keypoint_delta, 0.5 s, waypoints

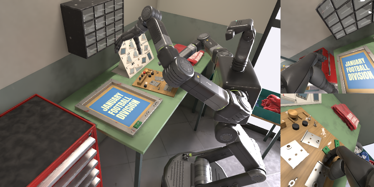R 276 942 1351, -7 98 -20, 34 21 92, 17, tips 15 31 124, 23 63 125, 6 63 125, -10 41 66, -21 39 59. L -35 500 994, 0 100 0, 98 0 -19, 96, tips 15 12 123, 21 -106 124, 4 -106 125, -13 -107 122, -28 -104 102. Base. Camera 975, 3 61 79, 100 -5 0

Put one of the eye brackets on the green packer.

R500510500499499495502501504t500500500i500500500m500499499r500500500l500500500 L501500499499499501499499501 B500500500
